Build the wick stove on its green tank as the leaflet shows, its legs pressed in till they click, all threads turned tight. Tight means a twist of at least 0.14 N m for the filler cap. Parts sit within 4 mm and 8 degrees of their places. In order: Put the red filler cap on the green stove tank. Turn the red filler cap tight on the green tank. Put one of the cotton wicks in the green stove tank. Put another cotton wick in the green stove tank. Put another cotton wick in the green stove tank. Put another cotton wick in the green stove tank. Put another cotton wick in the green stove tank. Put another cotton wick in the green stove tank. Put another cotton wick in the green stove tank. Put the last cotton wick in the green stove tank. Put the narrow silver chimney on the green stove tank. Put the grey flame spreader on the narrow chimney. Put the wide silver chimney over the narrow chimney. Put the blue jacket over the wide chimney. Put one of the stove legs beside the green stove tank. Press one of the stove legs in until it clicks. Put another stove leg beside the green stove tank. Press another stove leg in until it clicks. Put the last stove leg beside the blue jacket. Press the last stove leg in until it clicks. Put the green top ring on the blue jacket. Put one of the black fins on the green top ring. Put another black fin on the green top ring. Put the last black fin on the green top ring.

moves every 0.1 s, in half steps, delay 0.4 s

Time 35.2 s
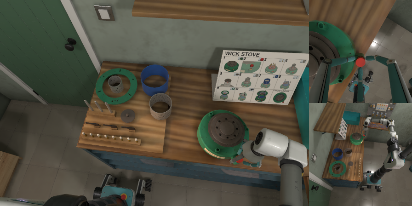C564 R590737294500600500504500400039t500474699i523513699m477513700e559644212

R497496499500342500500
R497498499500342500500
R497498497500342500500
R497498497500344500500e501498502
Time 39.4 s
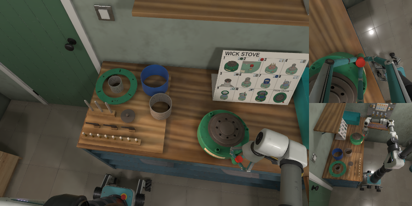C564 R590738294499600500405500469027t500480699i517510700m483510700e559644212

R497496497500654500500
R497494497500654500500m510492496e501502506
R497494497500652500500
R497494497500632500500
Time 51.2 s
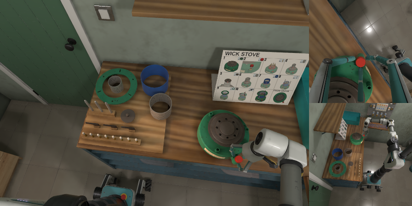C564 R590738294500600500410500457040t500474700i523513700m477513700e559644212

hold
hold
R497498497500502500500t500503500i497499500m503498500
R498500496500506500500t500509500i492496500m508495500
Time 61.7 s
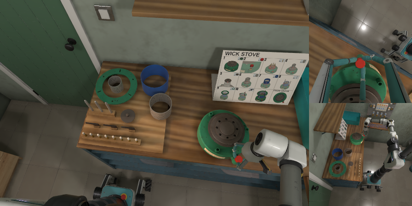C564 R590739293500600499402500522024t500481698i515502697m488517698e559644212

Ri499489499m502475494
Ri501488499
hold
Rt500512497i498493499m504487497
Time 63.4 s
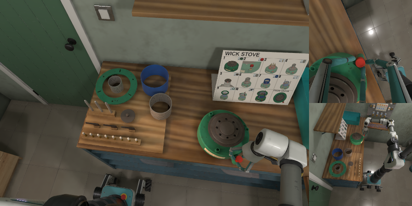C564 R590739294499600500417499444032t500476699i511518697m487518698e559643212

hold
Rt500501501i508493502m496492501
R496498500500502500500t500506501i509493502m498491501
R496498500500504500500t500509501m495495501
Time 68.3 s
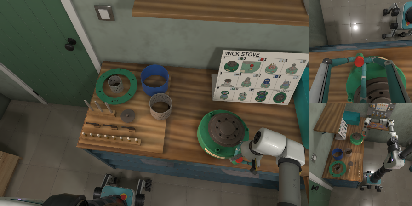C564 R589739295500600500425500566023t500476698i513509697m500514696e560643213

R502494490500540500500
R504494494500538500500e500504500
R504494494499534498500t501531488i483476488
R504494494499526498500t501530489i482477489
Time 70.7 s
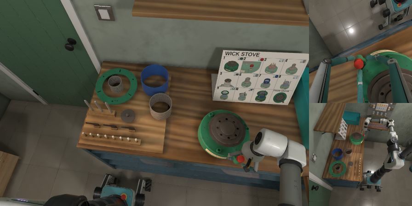C564 R590739294500600500453500588046t500471700i525515700m473515700e559644212

R497496497500368500500
R497496497500364500500
R495498498500364500500e500502504
R496498500500364500500
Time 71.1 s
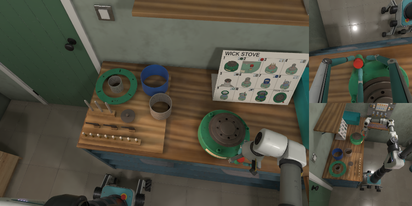C564 R590739294500600500419500558045t500471700i525514700m475514700e559644212

R496496500500364500500t500501499
R497496497500368500500
R497496497500384500500t500502499
R497496499500406500500e501504506
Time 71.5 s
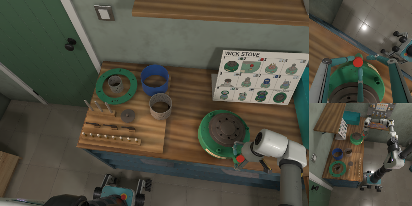C564 R590739294500600500400500492045t500471700i525514700m476514700e559644212

R497496499500438500500
hold
hold
R497498497
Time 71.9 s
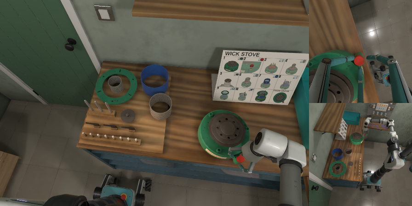C564 R590739294500600500426500433045t500471699i525514700m476514700e559643212

R497498497500498500500t500499501
hold
hold
R501496497
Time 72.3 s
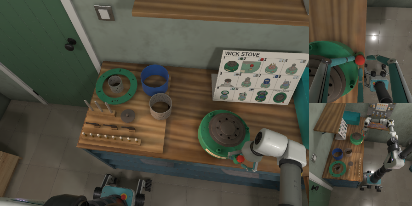C564 R590739294500600500441500419044t500472699i525514700m476514700e559644212

R504496500
R509496500
R509496500
R506496499
hold
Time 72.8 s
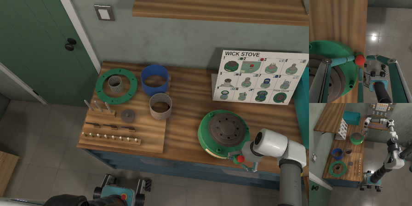C564 R590739294500600500442500419045t500471700i525514700m476514700e559644212

hold
hold
Rt500504500i497498500m503499500
Rt500506500i495497500m505497500
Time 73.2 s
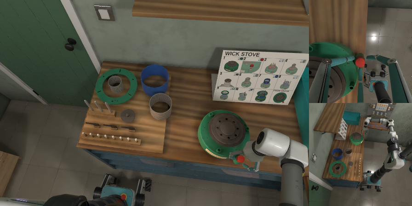C564 R592739294500600500442500419045t500471700i525514700m476514700e560644213

Rt500506500
Rt500506500i495497500m505497500
Rt500504499i497498499m503498499
Rt500510497i489494497m511494497
Rt500515495i483490494m517490494
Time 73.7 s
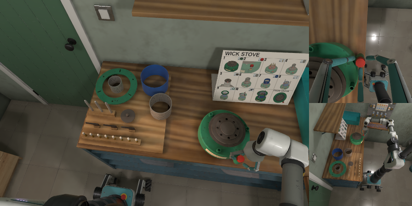C564 R592739294500600500442500419036t500476700i522512700m479512700e560644213

R497496497500504500500
R497496497500508500500t500513496
R497496497500520500500t500512496i486493495m514492495
R497496497500532500500t500508498i490495497m509494497
R497496497500544500500t500509497m509493496
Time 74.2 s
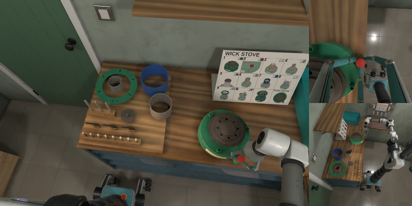C564 R592739294500600500442500419026t500480699i517510699m483510699e560644213

R497496497500554500500t500510497i486495496m511490496
R497496497500560500500t500512496i483495495m512488495
R497496497502562499500t500516495i479494493m515485493
R497496497502558499500i479496493m514483493
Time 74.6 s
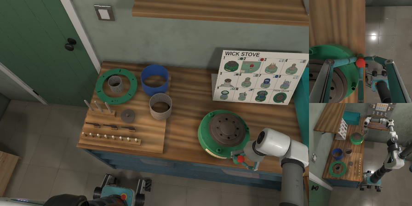C564 R592739295500600500434500425027t500480699i518509699m484511699e560643213

R497496497500552500500i478497493m513481493
R497496497500536500500i478499493m512480493
Ri477501493m511479493
hold
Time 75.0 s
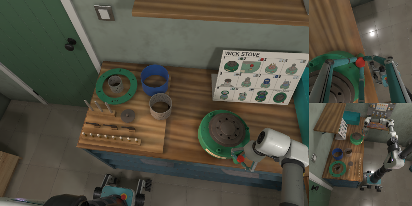C564 R592739294500600500415500448026t500481699i519506699m486513699e560643213

Ri476502493m511477492
Ri475503493m512476492
hold
Ri474504492m512475491
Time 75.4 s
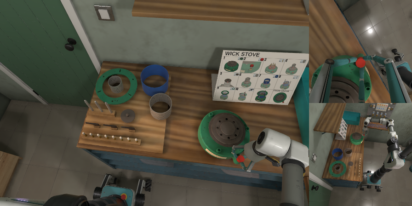C564 R592739294500600500407500464026t500481699i519505699m486513699e560643213

hold
Rt500508498i488499497m508490497
Rt500501500i501498500m500501500
Rt500499500i501499500m499501500
Rt500499500i501500500m498500500
Rt500498500i501501500m498500500
Rt500498500i502502500m498501500
Rt500495500i504505500m495501500
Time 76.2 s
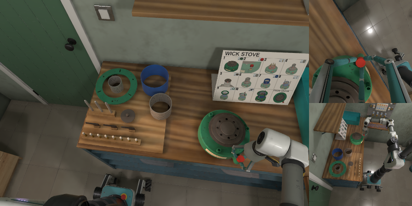C564 R592739294500600500406500465029t500479699i520507699m485514699e560643213

Ri503505500m494500500
R497496499i502504500
hold
Ri500501500m499500500
hold
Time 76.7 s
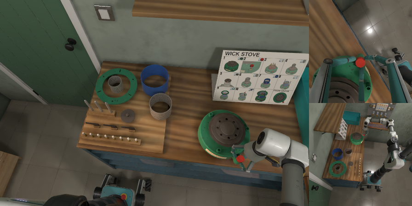C564 R592739294500600500406500466039t500474699i523511699m479515699e560643213

R497488497i500501500
R497476497
R497464497m499499500e498508496
R497460499
R497464499
hold
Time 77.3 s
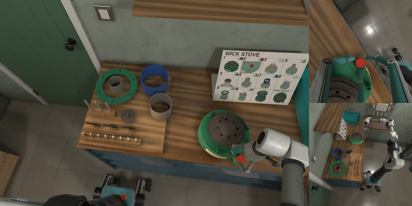C564 R592738294500600500406500466041t500473699i523513699m477514699e560643213

R497486497
hold
hold
hold
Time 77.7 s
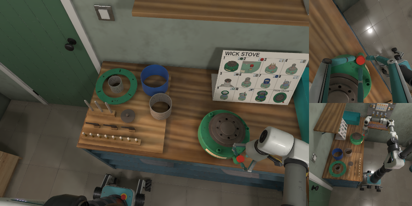C564 R592733294500600500406500466042t500473699i524514699m476513699e559644212

R483478501500494500500t500502500i498499500m502499500
R465456505500486500500t500508500i493496500m507497500
R436434509500474500500t500504499i495497499m505497499
R412424513500466500500t500519494i476486491m524486491
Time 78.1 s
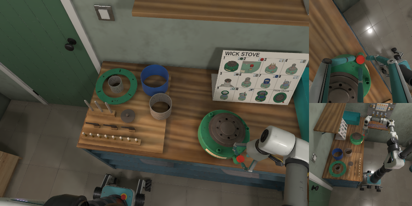C564 R592732294500600500406500466042t500473699i524514699m476513699e559644212

R387428518500460500500t500502501i498499501m501499501
R371442521500458500500t500500502i501501502m499501502e499502498
R359462522500456500500t500504500i494497500m506497500e501502508
R352480523500454500500t500499500i502501501m498501501
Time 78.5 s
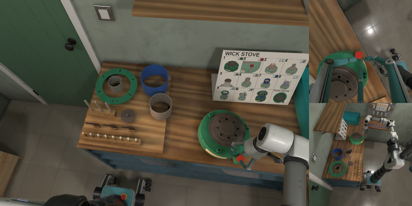C564 R585725296500600500410500456021t500482697i514508697m486508697e559644210

R350496522498454501500t500498501i503502501
R350508522498454501500
R350516523499456503500
R350522523501456502500
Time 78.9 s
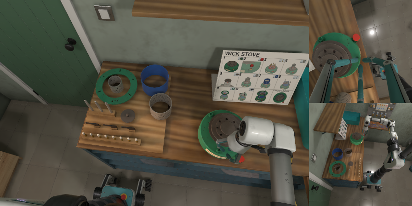C564 R565718300501600500422501437006t500488697i507504697m493504697e559644210

R350524523501456502500
R348524522501454502500
R348522522501454502500
R349520524501456502500
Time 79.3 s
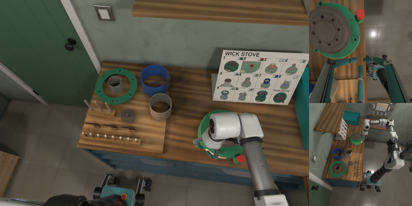C564 R543720304501600500439500421022t500482700i514509699m485508699e561641217

R350518523501456502500
R350518523501456502500
R349518524498454501500
R349518524500454500500
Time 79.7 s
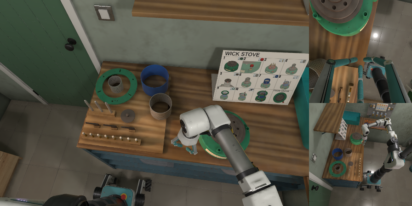C564 R521724308501600500460500408022t500482700i515509699m485508699e562639231

R349522524500454500500
R350526523501456502500
R359532522501458502500
R369536522501460502500
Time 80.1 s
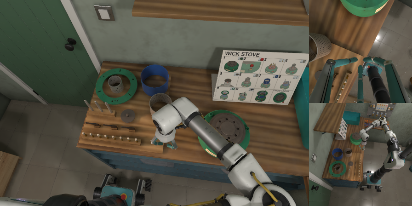C564 R498727313501600500482500402022t500482700i515509699m485508699e560637253

R392534518501466502500
R416528514501474502500
R446518507501484502500e463466558
R468510501500490500500
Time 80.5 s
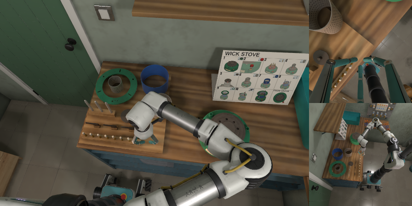C564 R477732317501600500505500400022t500482700i515509699m485508699e552639276

R485504500
R493502499500498500500
hold
R499498498
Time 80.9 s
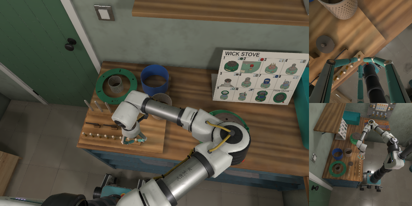C564 R467736319500600500516500401022t500482700i515509699m485508699e545637289

hold
hold
R501510502
R505522506
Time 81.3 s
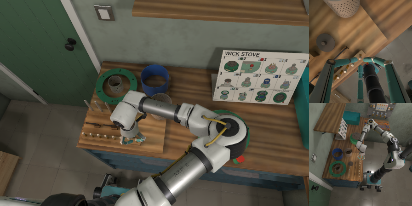C564 R466736319500600500517500402022t500482700i515509699m485508699e544635290

R507530506
R504532505
R502530499
R499526498
R497518499
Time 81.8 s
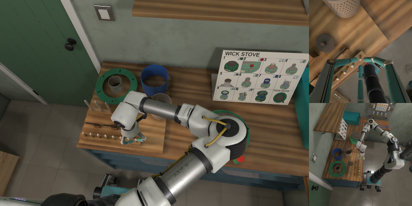C564 R467739320500600500517500402022t500482700i515509699m485508699e544636290

hold
hold
hold
hold
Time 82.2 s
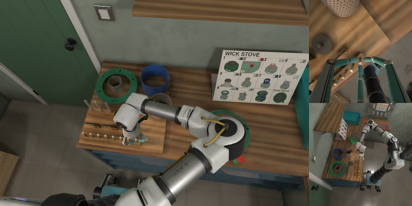C564 R467743320500600500517500402022t500482700i515509699m485508699e544639290

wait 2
Rt500509500i493496500m507496500
hold
Ri494496500
hold
Rt500502499i497498500m504498500
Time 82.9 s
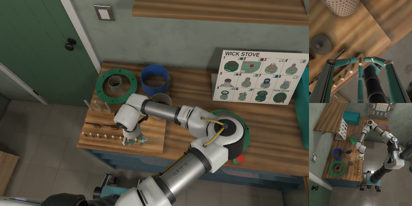C564 R467744320500600500517500402019t500484700i513508699m486508699e544639290

Rt500504499i496497500m506497500
Rt500505498i494496499m507497499
Ri493496498m508496498
Rt500506498i492495497m508496497
Ri491495495m509496495
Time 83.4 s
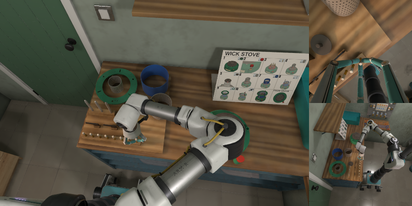C564 R467744320500600500517500402007t500490700i509505700m491505700e544639290

hold
hold
hold
hold
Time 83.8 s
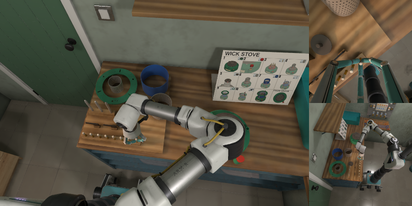C564 R467744320500600500517500402006t500491699i509505701m492505701e544639290

R497474497
R498452496
R499432498
R503426497e515464476
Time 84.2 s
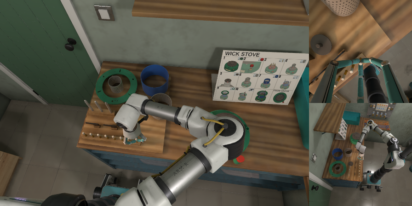C564 R467744320500600500517500402006t500491699i509504699m492505699e544639290

R518428501e527464462
R540432502e533466446
R571436503
R603438504
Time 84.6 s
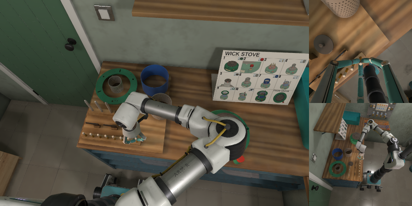C564 R467737320500600500517500402006t500491699i509504699m492505699e545635288

R626444507
R639450507
R646456509
R649460510
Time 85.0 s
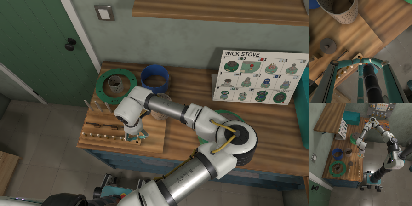C564 R474727321500600500517500402006t500491699i509504699m492505699e551631279

R649464510
R651466509
R651468509
R652468511
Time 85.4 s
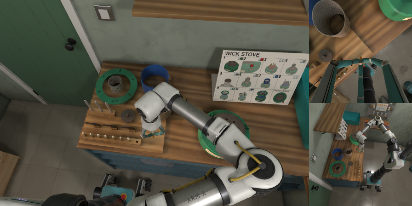C564 R495720322500600500517500402006t500491699i509504699m492505699e559632259

R652470511
R652470511
R652472511
R652472511
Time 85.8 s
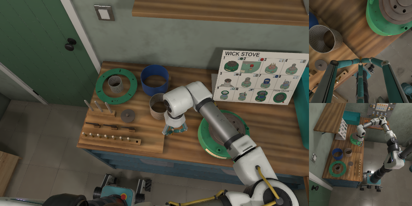C564 R518715323499600500517500402006t500491699i509504699m492505699e561634245

R652472511
R652474511
R653476512
R651480513
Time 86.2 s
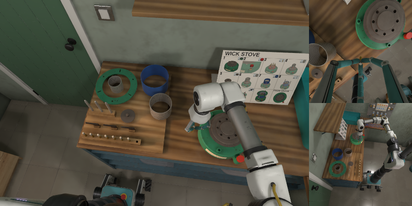C564 R542711325499600500517500402006t500491699i509504699m492505699e562636238

R646490513
R637500511
R617510507
R589514504
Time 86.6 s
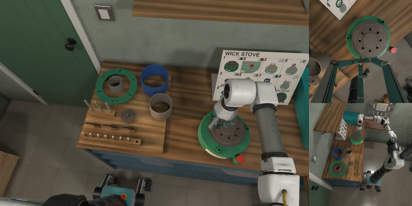C564 R563708327499600500517500402006t500491699i509504699m492505699e562636237

R555518501
R526520499
R508518499
R499512498
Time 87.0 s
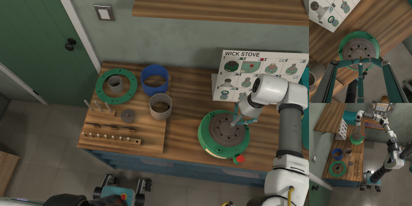C564 R586708329499600500517500402006t500491699i509504699m492505699e562635243

R497506499
hold
hold
R497498497
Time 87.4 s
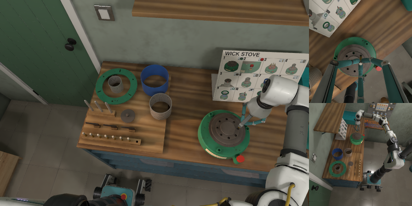C564 R592711329500600500517500402006t500491699i509504699m492505699e561636244

hold
hold
hold
R497504497
R497512497
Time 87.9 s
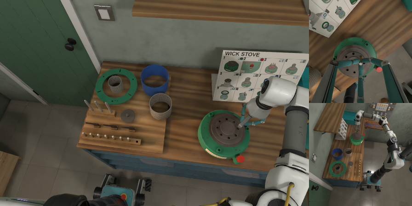C564 R592712329500600500517500402006t500491699i509504699m492505699e561636244

R497518497
R497522497
R497524497
R497526497
R496532495
R497538497
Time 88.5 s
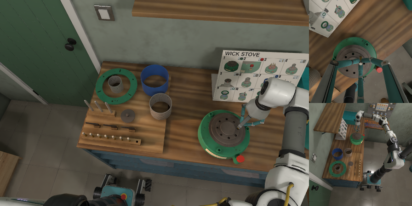C564 R592714329500600500517500402006t500491699i509504699m492505699e561637244

R496544495
R496544495
R497532497
hold
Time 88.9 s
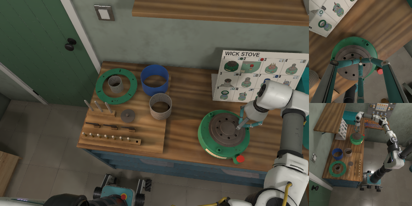C564 R592719329500600500517500402006t500491699i509504699m492505699e561638244

hold
hold
hold
Rt500501500i499500500m500499500
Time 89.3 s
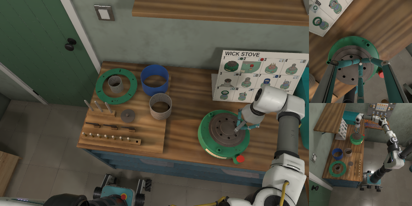C564 R592726328500600500517500402006t500491699i509504699m492505699e561639244

Rt500501500m500499500
Rt500499500i501500500m500501500
R497494497i501500500m500501500
R497480497t500498500i501501500m499501500
R492466497t500497500i502501500m498501500
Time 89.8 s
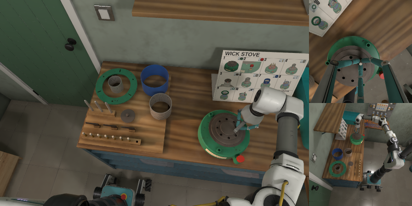C564 R592726328500600500517500402007t500491700i509505700m491505700e561639244

R474458496t500494500i504503500m495502500
R454460495t500494500i504503500m495502500
R420468492
R392478489
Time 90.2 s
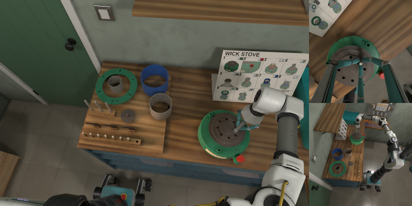C564 R592725328500600500517500402010t500489700i510506700m490506700e561639244

R367488487
R354496487
R347504486
R345508487
